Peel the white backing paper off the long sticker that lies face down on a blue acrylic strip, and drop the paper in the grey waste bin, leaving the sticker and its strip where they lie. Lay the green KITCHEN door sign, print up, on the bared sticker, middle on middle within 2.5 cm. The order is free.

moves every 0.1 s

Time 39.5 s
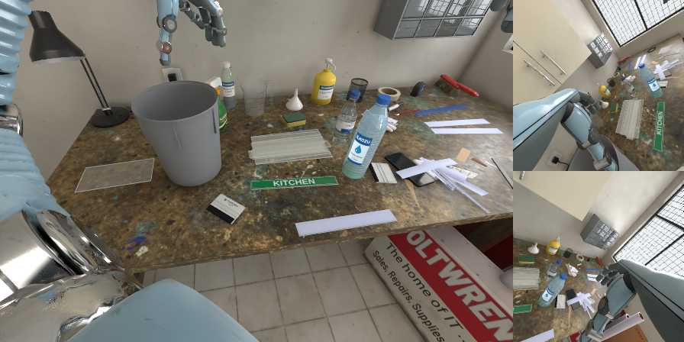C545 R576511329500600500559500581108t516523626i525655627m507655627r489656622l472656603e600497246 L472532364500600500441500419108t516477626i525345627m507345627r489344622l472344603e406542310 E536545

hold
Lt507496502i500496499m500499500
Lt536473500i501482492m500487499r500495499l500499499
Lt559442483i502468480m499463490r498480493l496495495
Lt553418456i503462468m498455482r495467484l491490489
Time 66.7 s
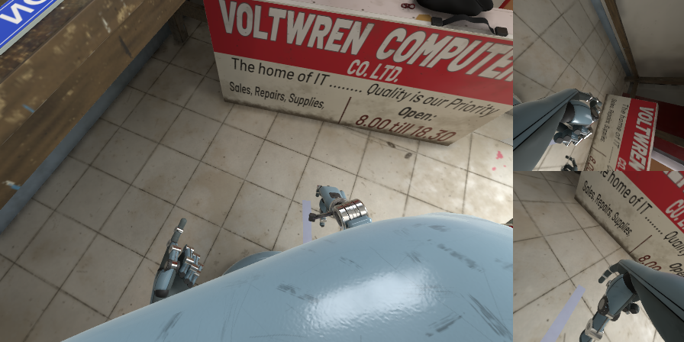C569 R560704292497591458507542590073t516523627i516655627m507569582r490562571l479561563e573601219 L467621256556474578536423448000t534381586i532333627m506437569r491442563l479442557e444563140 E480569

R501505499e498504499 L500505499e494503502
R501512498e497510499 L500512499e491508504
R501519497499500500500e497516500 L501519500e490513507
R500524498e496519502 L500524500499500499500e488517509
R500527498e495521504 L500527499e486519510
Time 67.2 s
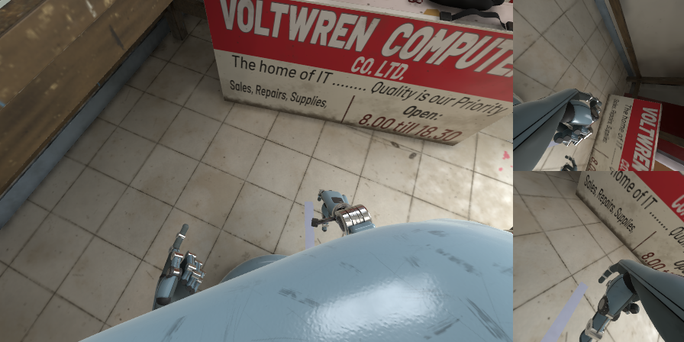C569 R562704287497590457507543590073t516523627i516655627m507569582r490562571l479561563e573600216 L469622252556474579536422449000t534381586i532333627m506437569r491442563l479442557e441561140 E480569

R500525499e496520503 L500525500e487518510
R500521500e497519502 L500521500e490517509
R500519500e498518502 L500520500e491516508
R500519501e498518502 L500520500e491516508
R500520501e497518502 L500519500e490516509
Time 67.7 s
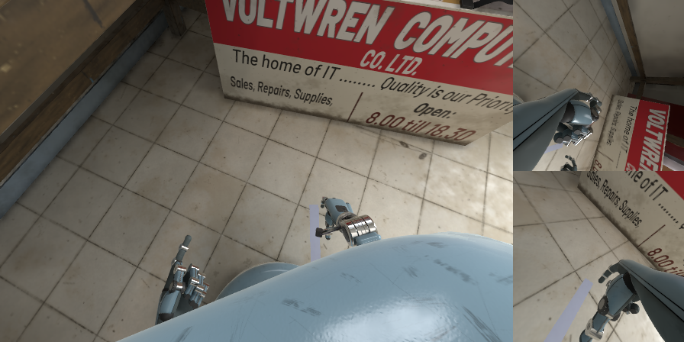C569 R565704281497590457507543590073t516523627i516655627m507569582r490562571l479561563e574597211 L471622245556474579535422449000t534381586i532333627m506437569r491442563l479442557e437558138 E480569

R499519501e497518502 L500519500e490516509
R499515502e498516500 L500515501501500501500e491515508
R499508503501500500500e499512498 L500508501e493510506
R499502503 L500502500501500500500e496504503
L500500500
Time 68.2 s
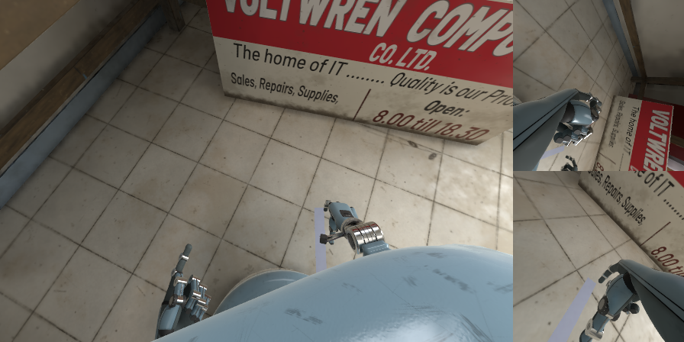C569 R566701277496591458508543590073t516523627i516655627m507569582r490562571l479561563e575595206 L473619241556474579536422448000t534381586i532333627m506437569r491442563l479442557e435555137 E480569

hold
hold
hold
Re507499502
Re521496507
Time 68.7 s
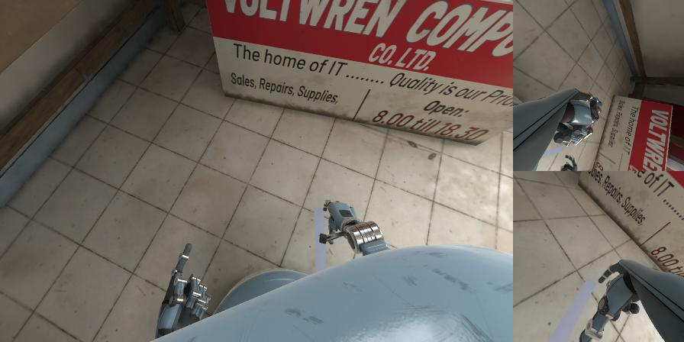C569 R566701278497591458507542590073t516523627i516655627m507569582r490562571l479561563e576595207 L473619241556473578536423448000t534381586i532333627m506437569r491442563l479442557e435555137 E480569

Re530493512
Re532492516
Re531491520
Re530491523
Re528491525
